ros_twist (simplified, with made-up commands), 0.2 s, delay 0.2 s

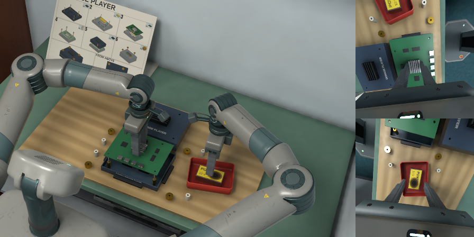R 608 -238 895, 0 0 -100, 100 9 0, 64. L 558 3 902, 0 0 -100, -100 -2 0, 36. Base. Camera -455 -482 2214, 65 23 -72, 40 -91 7

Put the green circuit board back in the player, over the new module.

right_twist: {linear: {x: 0.000, y: 0.000, z: 0.000}, angular: {x: 0.00, y: 0.00, z: 0.00}}
right_gripper: {position: 0.064}
left_twist: {linear: {x: 0.001, y: 0.000, z: -0.022}, angular: {x: 0.00, y: 0.00, z: 0.00}}
left_gripper: {position: 0.025}
cmd_vel: {linear: {x: 0.000, y: 0.000}, angular: {z: 0.00}}
